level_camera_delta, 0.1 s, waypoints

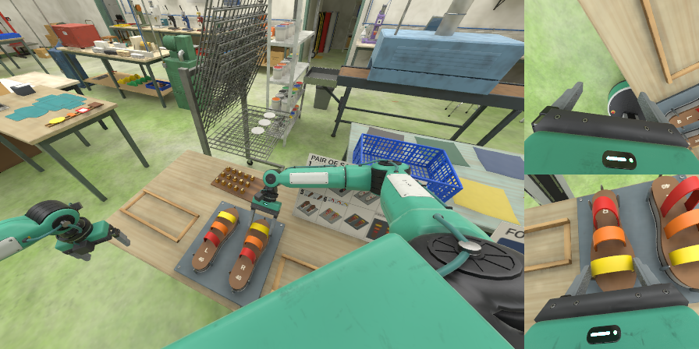R -6 658 338, -25 76 -60, -92 0 38, 79. L -517 596 226, 0 100 0, 91 0 41, 105. Base. Head -23 46. Camera 1527, 0 72 69, 100 0 0

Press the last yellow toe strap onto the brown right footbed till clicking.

R500510500500500499490 L501500500500500500500 B500500500 E497500
